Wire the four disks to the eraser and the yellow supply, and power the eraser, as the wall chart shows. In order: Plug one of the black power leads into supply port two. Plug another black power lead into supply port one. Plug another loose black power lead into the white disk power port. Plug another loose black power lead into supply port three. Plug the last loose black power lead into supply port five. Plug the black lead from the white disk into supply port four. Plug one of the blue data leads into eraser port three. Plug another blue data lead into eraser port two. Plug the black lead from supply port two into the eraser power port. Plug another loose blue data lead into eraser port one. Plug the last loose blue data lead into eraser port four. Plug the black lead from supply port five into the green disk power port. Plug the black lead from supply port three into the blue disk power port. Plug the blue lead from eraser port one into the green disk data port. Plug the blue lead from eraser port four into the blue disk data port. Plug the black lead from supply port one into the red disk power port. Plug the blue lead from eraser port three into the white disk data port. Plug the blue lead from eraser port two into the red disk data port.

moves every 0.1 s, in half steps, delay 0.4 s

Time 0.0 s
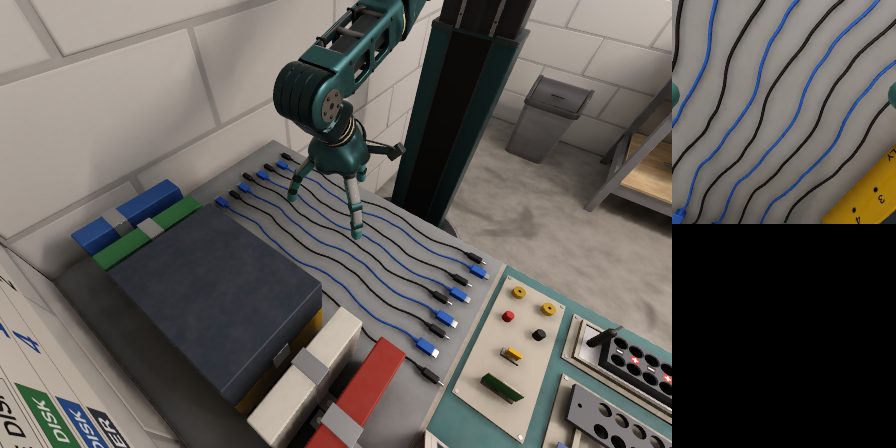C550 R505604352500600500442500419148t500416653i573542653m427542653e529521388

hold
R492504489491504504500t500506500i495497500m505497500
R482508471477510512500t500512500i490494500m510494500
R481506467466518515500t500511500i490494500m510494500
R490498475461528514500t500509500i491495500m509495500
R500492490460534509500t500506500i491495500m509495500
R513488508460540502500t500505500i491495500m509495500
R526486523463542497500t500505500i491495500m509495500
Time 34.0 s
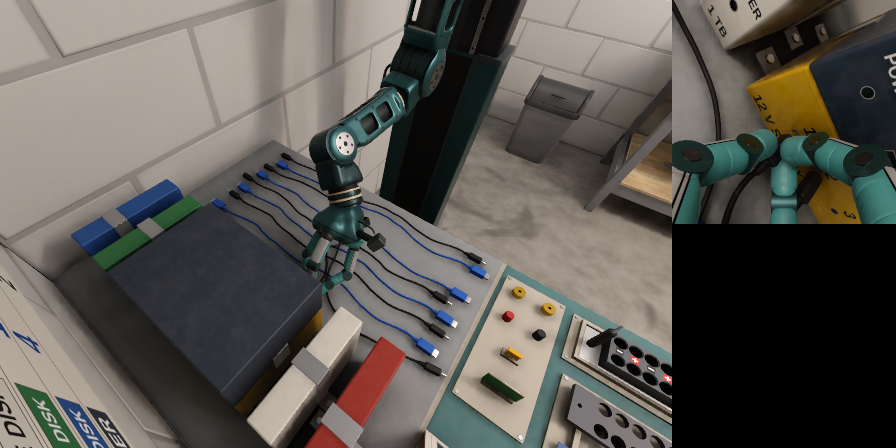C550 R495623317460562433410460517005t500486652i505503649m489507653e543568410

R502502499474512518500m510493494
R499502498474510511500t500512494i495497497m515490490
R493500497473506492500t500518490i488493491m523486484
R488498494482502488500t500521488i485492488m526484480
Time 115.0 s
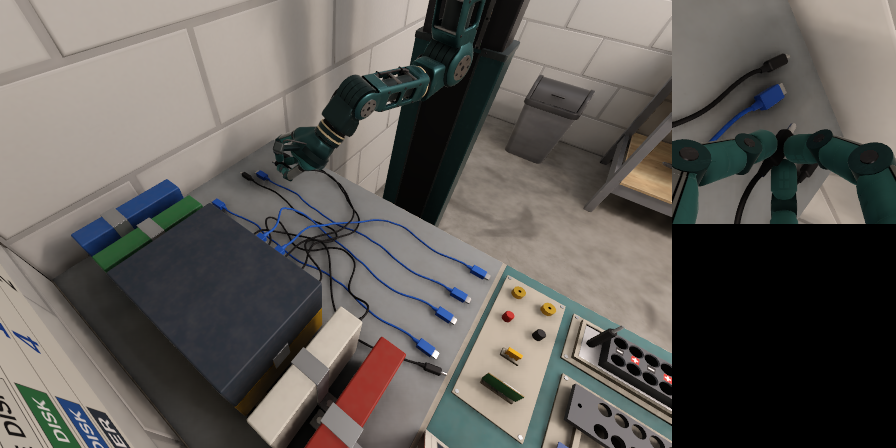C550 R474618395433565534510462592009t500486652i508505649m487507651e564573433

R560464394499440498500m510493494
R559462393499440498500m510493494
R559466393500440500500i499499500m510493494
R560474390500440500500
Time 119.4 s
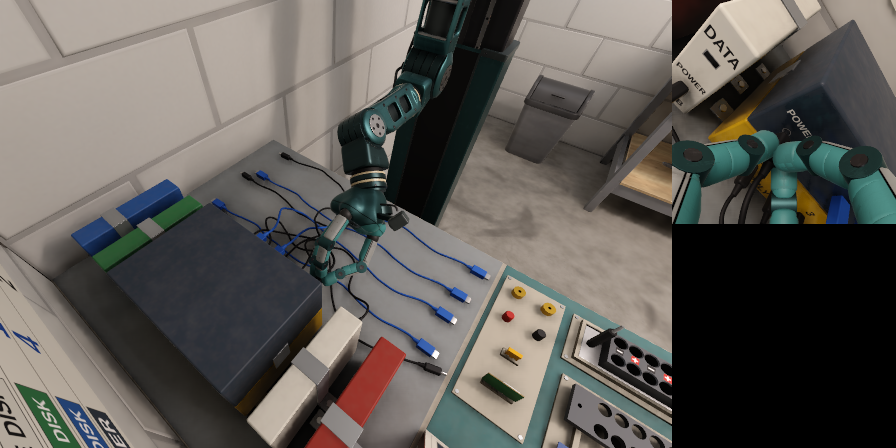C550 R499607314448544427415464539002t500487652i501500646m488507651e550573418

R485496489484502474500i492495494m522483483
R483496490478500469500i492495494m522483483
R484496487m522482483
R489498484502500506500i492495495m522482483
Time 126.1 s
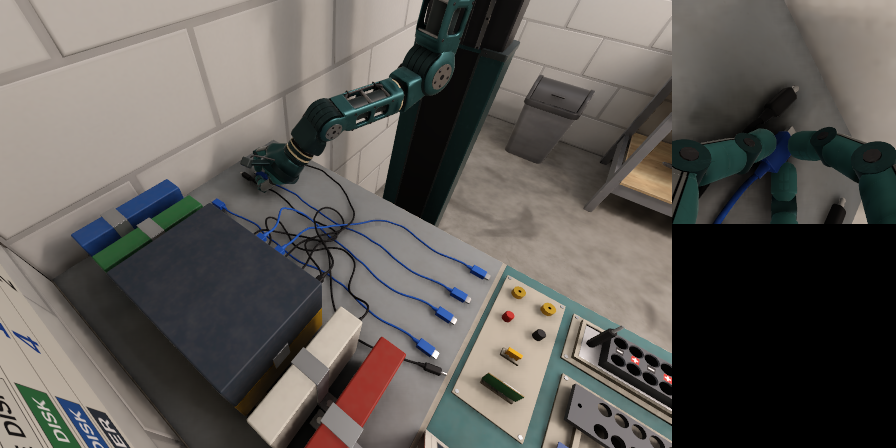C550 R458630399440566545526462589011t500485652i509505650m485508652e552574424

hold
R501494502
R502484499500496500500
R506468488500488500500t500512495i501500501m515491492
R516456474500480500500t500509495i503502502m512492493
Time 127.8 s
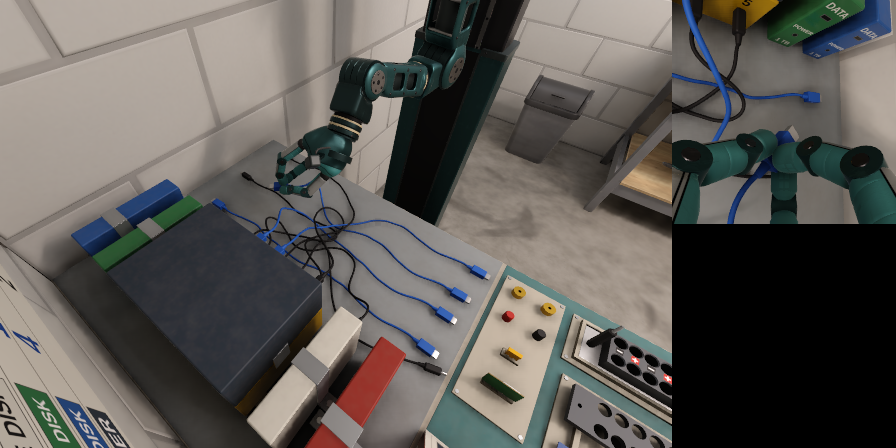C550 R479606364425566491456462582004t500485652i500500644m486508653e560573430

R535514407499446498500
R518522410500448500500
R499524425500458500500
R489520442499468498500
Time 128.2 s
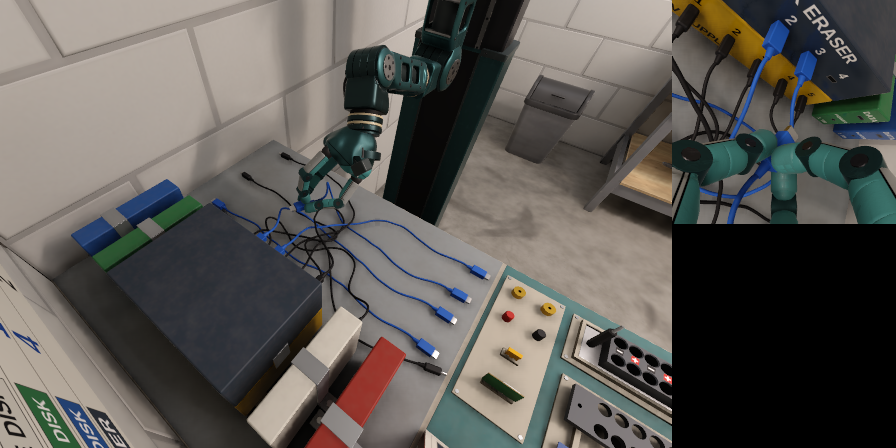C550 R492601346435566462428462558004t500485652i500500644m486508652e557574428

R486512463499482498500
R489506481500492500500t500510495i504502503m512492493
Rm512492493
R497500500m512492493
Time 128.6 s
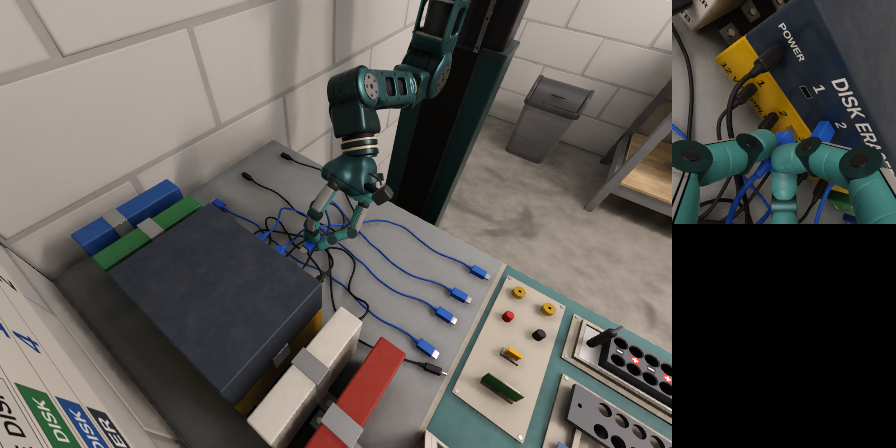C550 R495605328451566443413462531004t500485652i500500644m486508652e549573418

Rt500507497i503502502m510493495
Rt500506497i504502502m508494496
R499500498m508494496
R493500490501500502500m508494496
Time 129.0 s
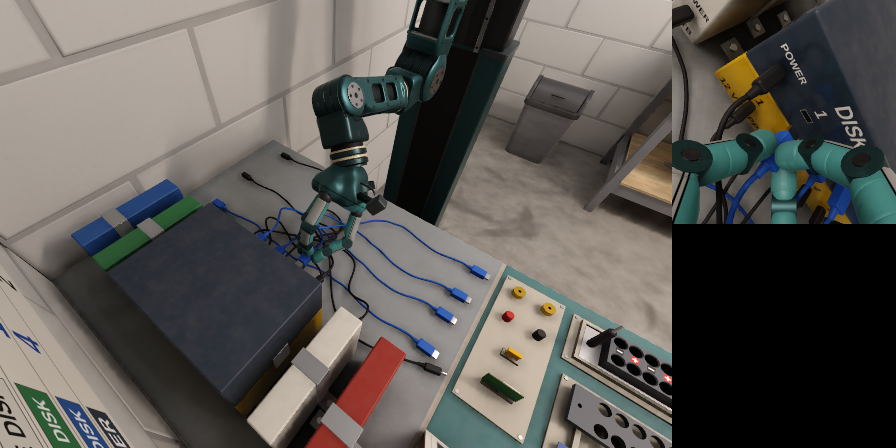C550 R493606324455566440411462526006t500485652i503502647m486508653e545572414

R487500482501500504500m508494496
R487500482m508494496
R491500487m508494496
R494500492m508494495
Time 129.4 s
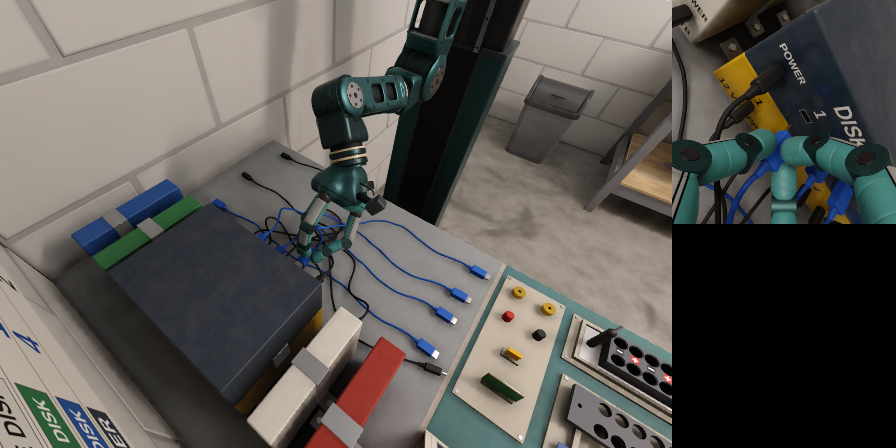C550 R493606324455566440411462526009t500485652i506504648m485508653e545572414

R495500493m508494495
R495500493m508494495
R495500493m508494496
R495500493t500508497i499499499m510493495
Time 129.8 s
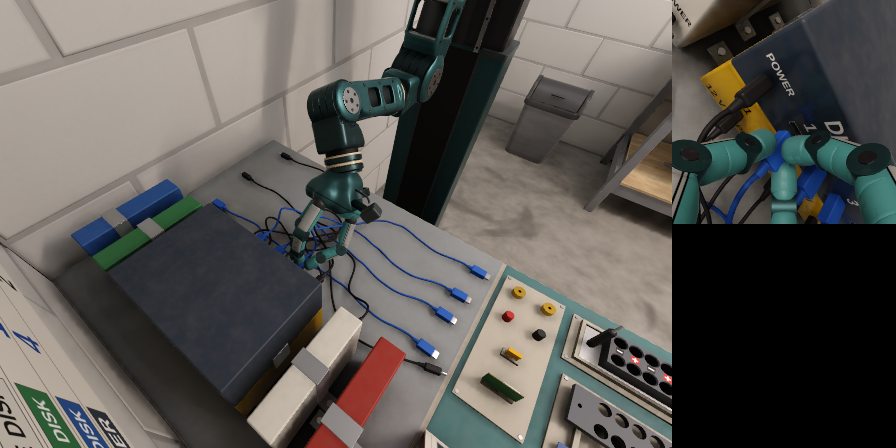C550 R491606321453565440412461526010t500485652i507504649m485508653e543572411

Rt500509496i497498498m511492494
Rt500511495i495497497m513491493
Rt500512494i494497496m515490491
R497498495t500515492i492496494m519487488
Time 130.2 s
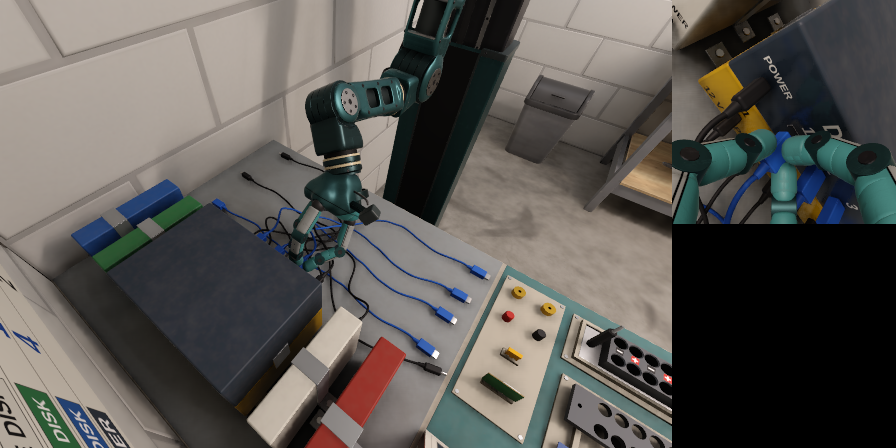C550 R490607320454565440412461525010t500485652i507504649m485508652e542571410

R493496493t500517491i492495494m522486486
R490494490m522486486
R489502488t500517491i495497497m522486486
R489508488m522486486
R488500486m522486486
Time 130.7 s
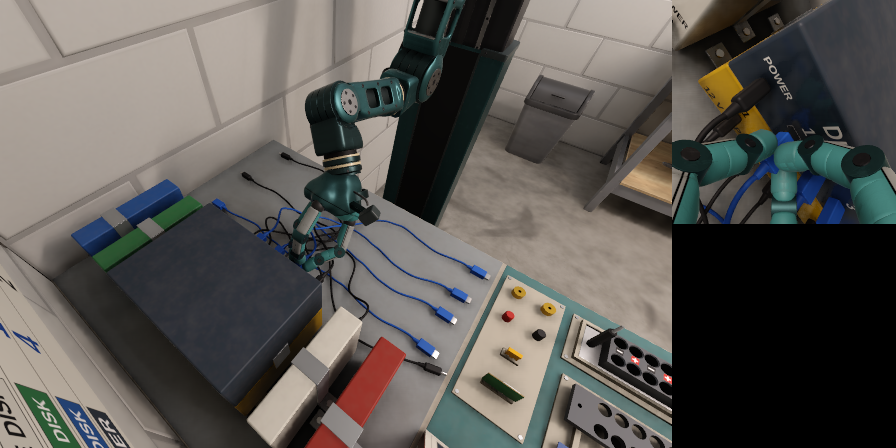C550 R490607320454565440412461525005t500486652i501501645m486508652e542571410

R488490486m522486486
R487496485m522485486
R488510486m522485486
R488504486i496498498m522485486
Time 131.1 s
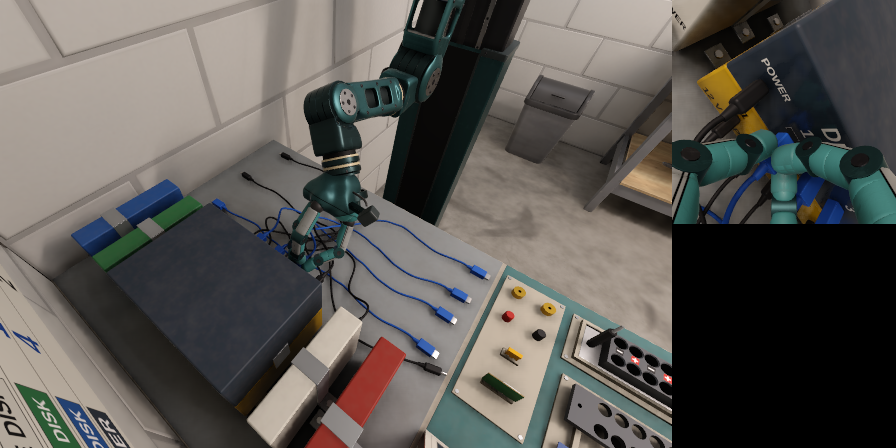C550 R490607320454566440411461525004t500486652i500500644m486508652e542571409

R488492486t500518490m522485485
R487498485m522485485
R488508486m522485486
R488502486t500517491i495497497
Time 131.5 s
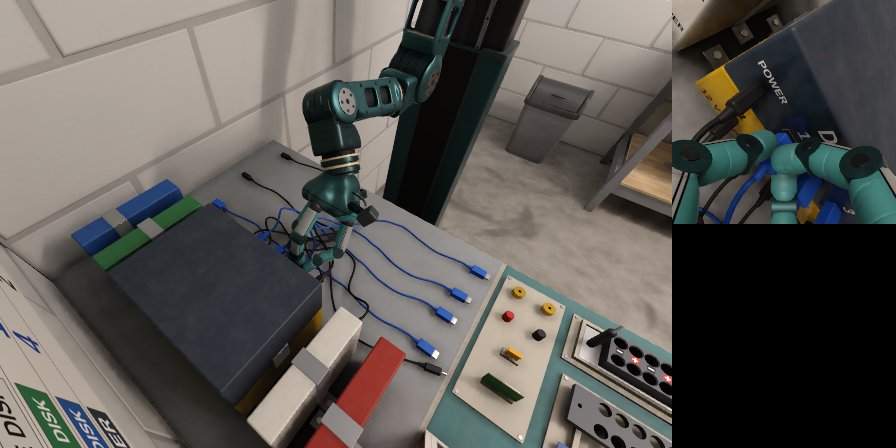C550 R490606319454566440411461525004t500486652i500500644m486508652e541571408

R487492485
R487498485
R487510485
R488504486
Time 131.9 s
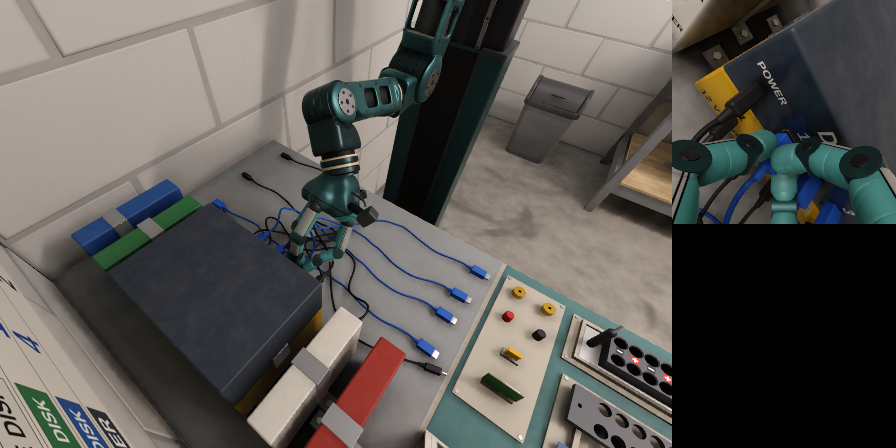C550 R490606319454566440411461525004t500486652i500500644m486508652e541571408

R488492486
R488498486
R489510488
R490506490
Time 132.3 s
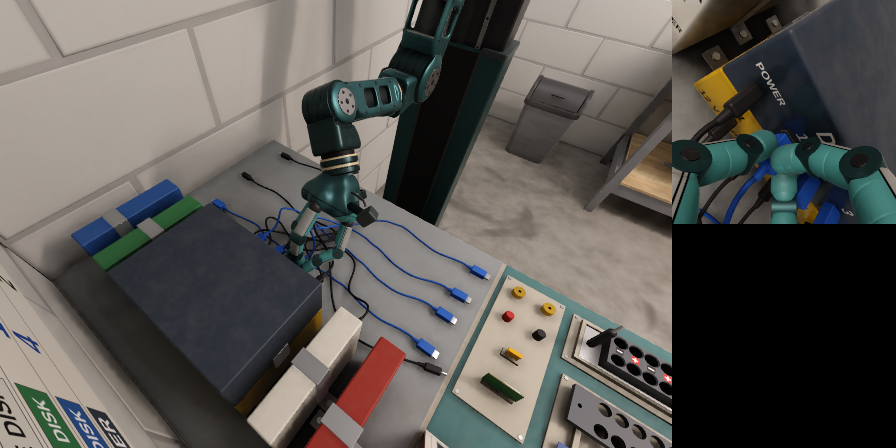C550 R489606319454566440411461525004t500486652i500500644m486508652e541571408

R490500490
hold
hold
R497500495t500515492i497498498m520488487
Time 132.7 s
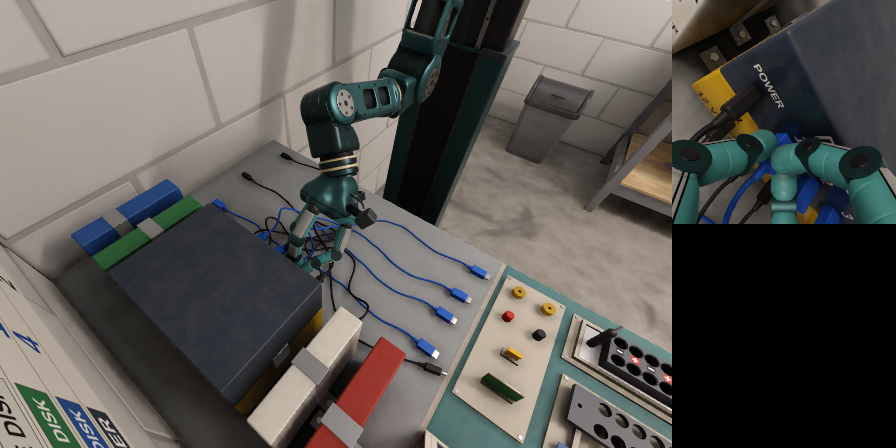C550 R489606318454566440411461525004t500486652i499500644m486508652e541570408

R501500502t500510495i499499499m514492492
R503500505t500504499i499500500m505497498
R506498508t500499500i500500499m499500500
R512496514i501501500
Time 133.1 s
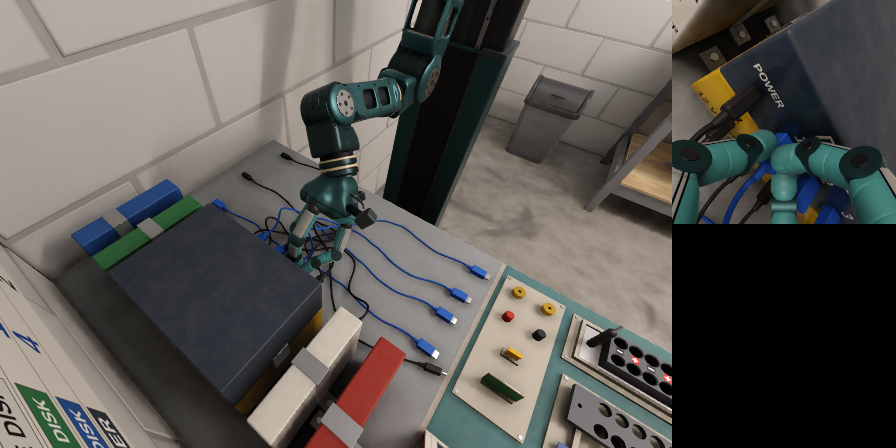C550 R489606318454566440411461525004t500486652i500500644m486508652e541570408

R517490520t500499499i502501500m499501499
R523480530t500498499i503502501m499501499
R524472537t500495500i508505503m496502500
R516478540500502500500i512507505m497502500
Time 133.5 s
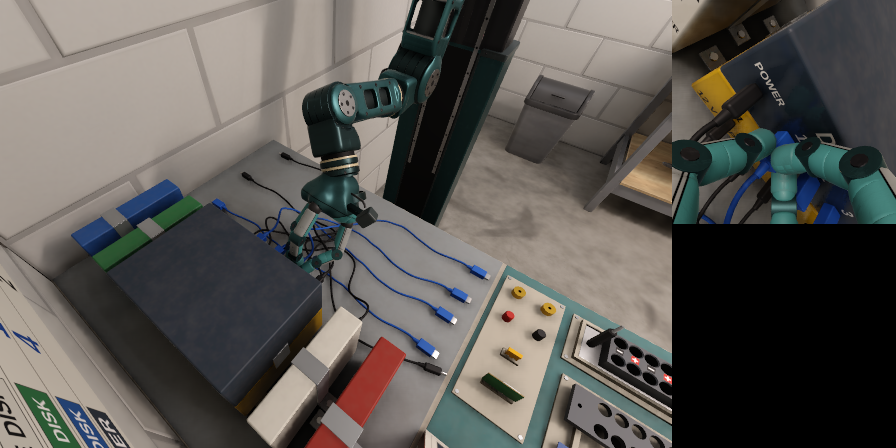C550 R489606319453565440412461526006t500484653i499500644m485509653e542571409

R502490545500504500500i513508506
R488496567500506500500t500498500i511506505
R479498593500508500500i507504504
R465500607500516500500i505503502
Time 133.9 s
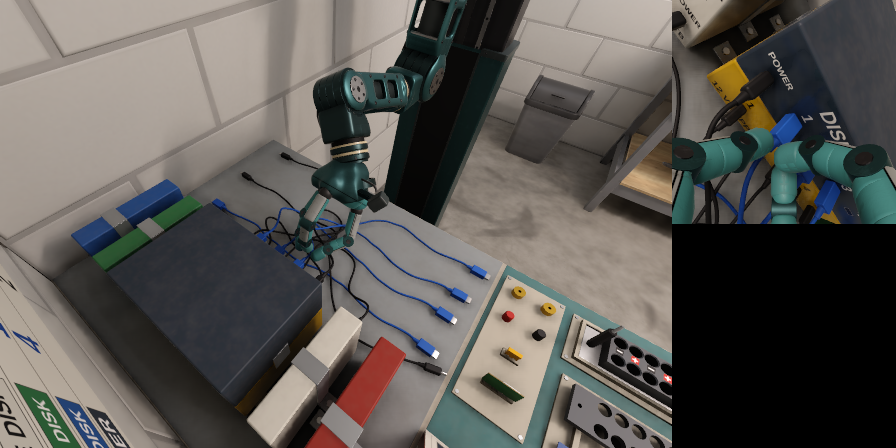C550 R494602325454565440412461526011t500482652i503502645m483510652e545572414

R450506610500524500500m500500501
R428512599500534500500i502501501
R414522582500542500500
R409532561500550500500
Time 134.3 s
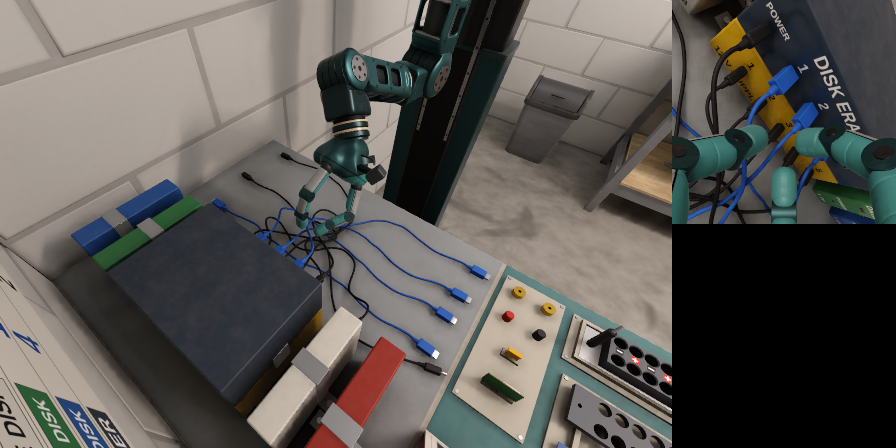C550 R492601338451565442413461529025t500478652i516509651m481511652e550573421

R413542543502556499500
R426550527500560500500
R437556517500560500500
R443556513500560500500
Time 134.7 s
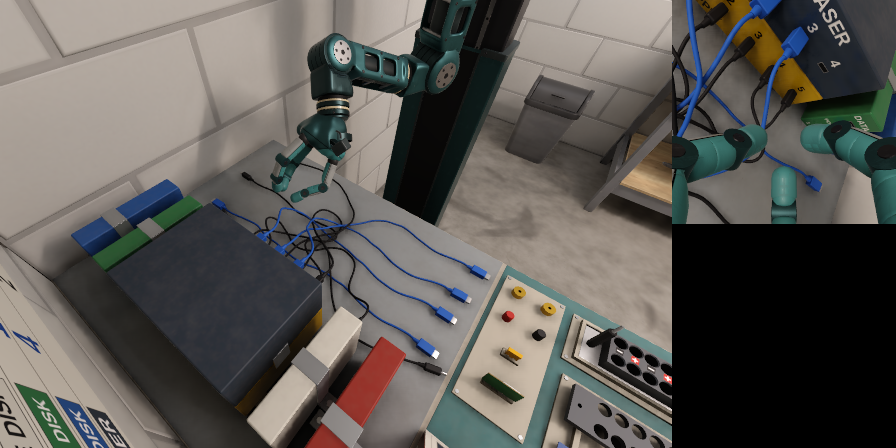C550 R479603359440565453421461547028t500478652i519511652m481511653e555574426

R445552509500560500500
R449544507500556500500
R456536506500550500500
R468524503498536501500
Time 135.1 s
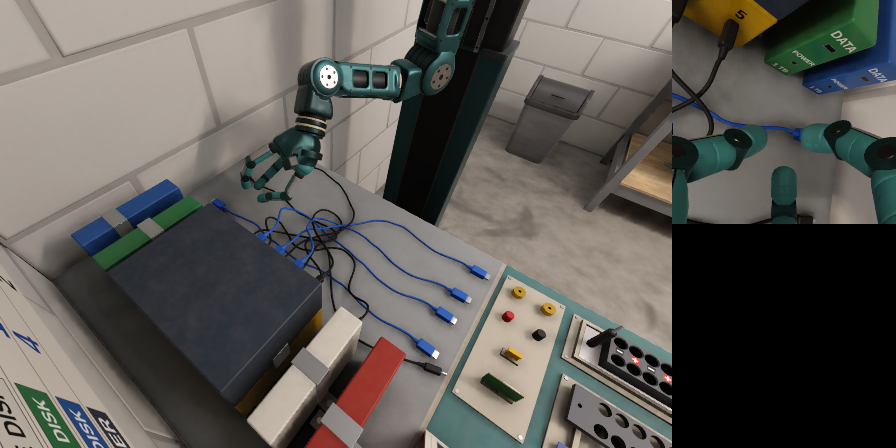C550 R462613367427566480445462575028t500478652i519511653m481511653e552574424

R481514501498524501500
R493506500
R497500500500504500500
hold
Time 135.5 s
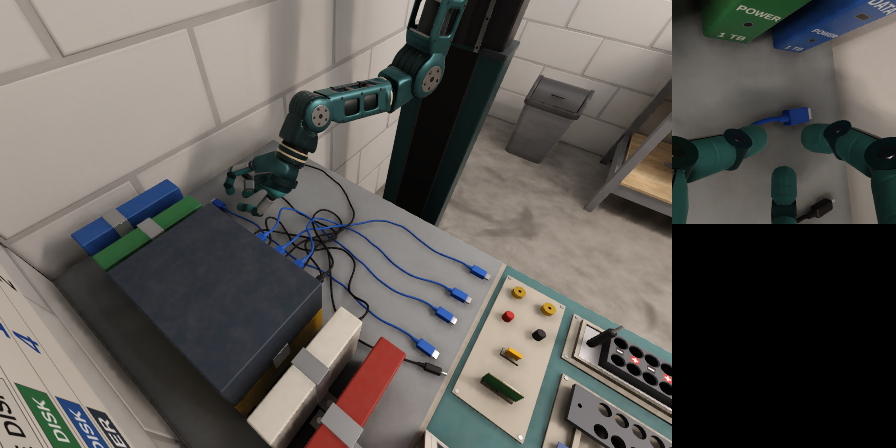C550 R452622370426566510478462590028t500478652i519511653m481511653e545573418

hold
R488504501
R474510501
R461514503
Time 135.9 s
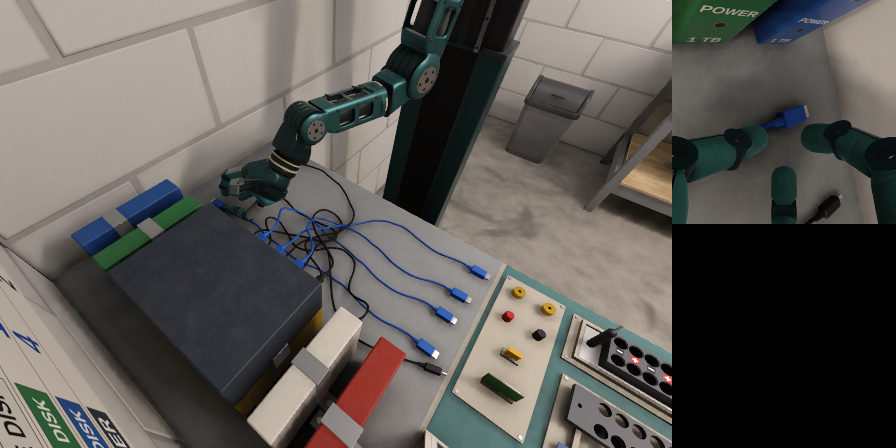C550 R449624370427566518489462592028t500478652i519511653m481511653e542572416

R456516506
R459518511
R468516513
R480514509
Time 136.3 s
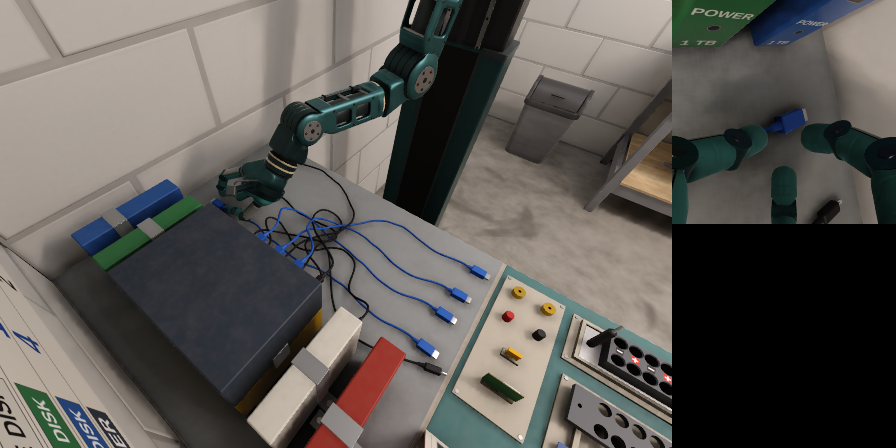C550 R447625371427566518489462592028t500478652i519511653m481511653e540572415

R490512507
Rt500499501
R500508503
Rm499501500
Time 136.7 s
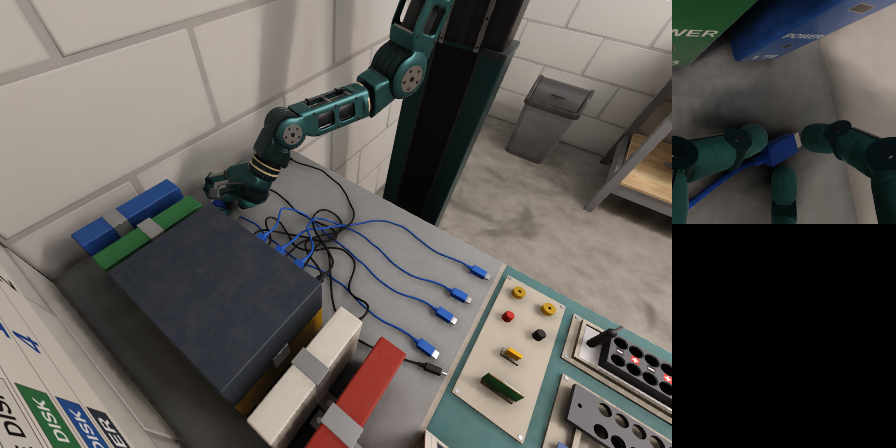C550 R439629372427566518489462592028t500478652i519511653m481511653e534570412

Rt500500501i497499500m502499500
Rt500503501i496497500m504498500
hold
Rt500504501i495497500m505497500
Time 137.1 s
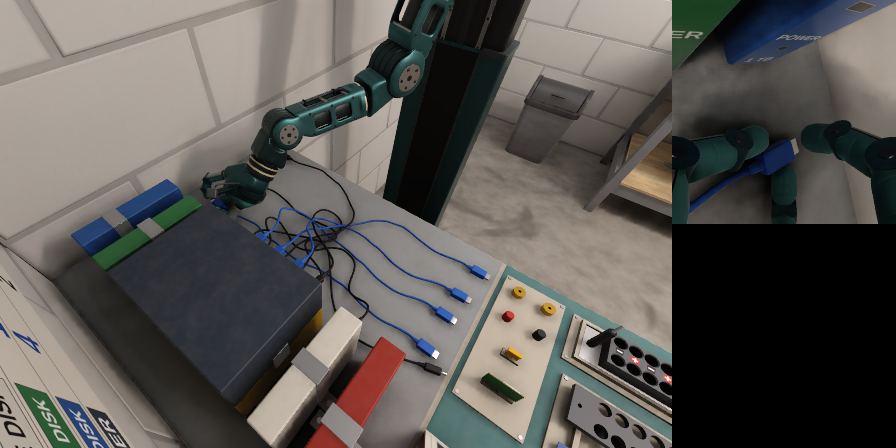C550 R437629373426566517489463592026t500479652i519511653m482511653e532569412

Rt500499501i495497500m500500499
Rt500502499i497498498m504498498
Rt500507496i492495495m510494494
Rt500512494i487493491m517490491
